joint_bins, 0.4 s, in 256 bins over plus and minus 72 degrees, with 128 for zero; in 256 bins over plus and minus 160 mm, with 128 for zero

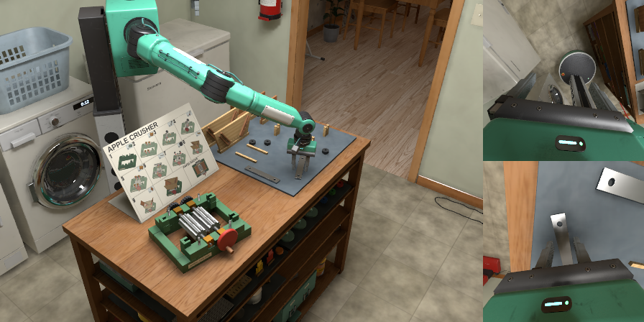R joints 76 55 -109 57 -80 61 117, 634 -584 31, 0 0 -100, -90 44 0, 40. L joints 109 68 -79 137 -63 104 -107, 352 279 429, -1 0 -100, 0 -100 0, 110. Torso joints 793. Base. Camera 69 -2018 1138, 18 80 -58, 98 -22 0

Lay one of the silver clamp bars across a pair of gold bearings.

126 127 128 126 129 127 127 93 128 128 128 128 128 128 128 255 128 128 128 128
